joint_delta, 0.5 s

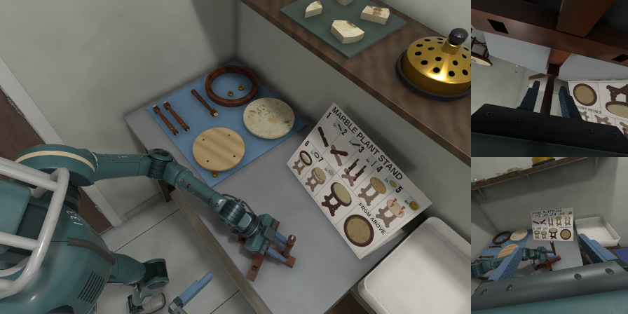R joints 49 58 -6 142 -107 73 31, 407 -175 442, 78 55 -29, 58 -82 1, 110. L joints 46 22 -60 86 32 -42 20, 603 -5 83, 65 -51 -56, 62 78 1, 38. Torso joints 404. Base. Camera 395 -286 1073, 12 54 -83, 98 -22 -1

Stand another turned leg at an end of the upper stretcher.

R501500499500500501501500 L485540509566502474514500 B500500500
